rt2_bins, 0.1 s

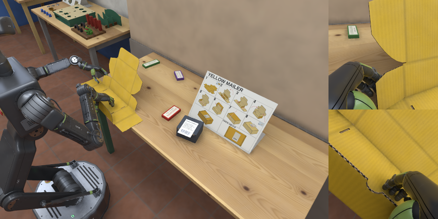R 407 -23 818, -4 -2 -100, 100 4 -4, 90, tips 15 -8 124, 21 98 125, 3 96 124, -13 91 122, -27 91 109. L 547 200 846, -6 -68 -73, -98 18 -8, 47, tips 15 -16 124, 21 -79 125, 4 -78 125, -13 -78 122, -27 -80 109. Base. Camera -72 -1050 1808, 51 51 -69, 71 -71 0

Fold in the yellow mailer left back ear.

0 128 128 128 128 128 128 21 128 128 128 128 128 128 128 128 128 128 128 128 128 128 128 120 127 130 132 122 121 132 128 128 128 128 128 128 128 128 128 128 128 128 128 128 128 128 128 128
